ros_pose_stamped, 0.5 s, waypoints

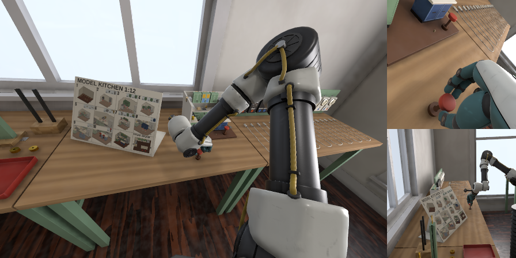R 386 -426 55, -2 -10 -99, -19 -98 11, 28, tips 15 26 125, 24 69 125, 6 68 126, -10 40 66, -21 39 60. Base. Head -45 30. Camera 146 -68 503, 51 -61 -60, -70 -71 13
pose: {position: {x: 0.3863, y: -0.4256, z: 0.0551}, orientation: {x: 0.994, y: -0.096, z: -0.007, w: 0.053}}
gripper: {position: 0.0276}
thumb: {thumb_x: 0.0149, thumb_y: 0.0257, thumb_z: 0.1247}
index: {index_x: 0.0236, index_y: 0.0688, index_z: 0.1253}
middle: {middle_x: 0.0059, middle_y: 0.0678, middle_z: 0.1257}
ring: {ring_x: -0.0098, ring_y: 0.0400, ring_z: 0.0661}
little: {little_x: -0.0209, little_y: 0.0389, little_z: 0.0597}
base: {forward: 0.0000, left: 0.0000, turn_left: 0.000}
head: {pan: -0.787, tilt: 0.523}

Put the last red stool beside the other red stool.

pose: {position: {x: 0.3862, y: -0.4256, z: 0.0552}, orientation: {x: 0.994, y: -0.096, z: -0.007, w: 0.053}}
gripper: {position: 0.0083}
thumb: {thumb_x: 0.0159, thumb_y: 0.0380, thumb_z: 0.1216}
index: {index_x: 0.0233, index_y: 0.0634, index_z: 0.1246}
middle: {middle_x: 0.0060, middle_y: 0.0613, middle_z: 0.1238}
ring: {ring_x: -0.0098, ring_y: 0.0400, ring_z: 0.0636}
little: {little_x: -0.0209, little_y: 0.0389, little_z: 0.0577}
base: {forward: 0.0000, left: -0.0002, turn_left: 0.000}
